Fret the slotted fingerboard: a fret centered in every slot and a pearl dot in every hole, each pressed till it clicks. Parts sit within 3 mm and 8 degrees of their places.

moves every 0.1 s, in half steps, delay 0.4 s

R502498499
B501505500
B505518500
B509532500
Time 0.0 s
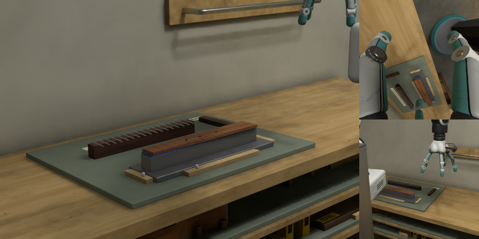C515 R586531585500600500443500418158t500410647i585472647m553573647r447573647l415472647e600409503

B512540500
B511538500
B507526500
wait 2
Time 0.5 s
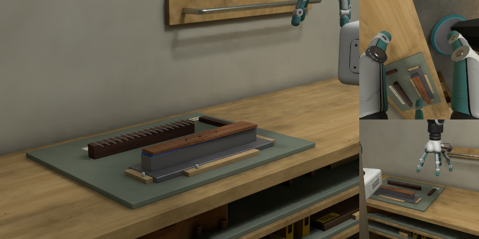C515 R582531581500600499443499418158t500410647i585472647m553573647r447573647l415472647e594409498

R511502507
hold
hold
hold
hold
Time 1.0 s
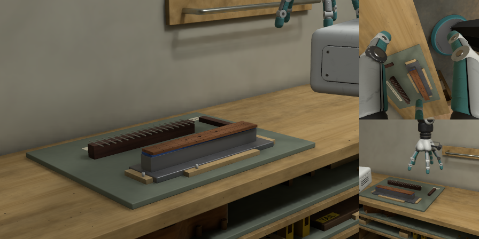C515 R572531573500600500443500418158t500410647i585472647m553573647r447573647l415472647e585409491

hold
hold
Ri501500500l499500500
Ri507498497l493498497
Ri514496493l486496493
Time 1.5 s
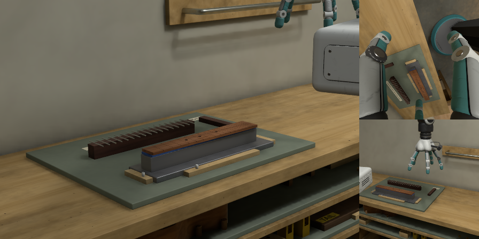C515 R572531573500600500443500418158t500410647i585472647m553573647r447573647l415472647e585409491

Ri523493485l477493485
Ri519494487l481494487
Ri513495490l487495490
Ri508497494l492497494
hold
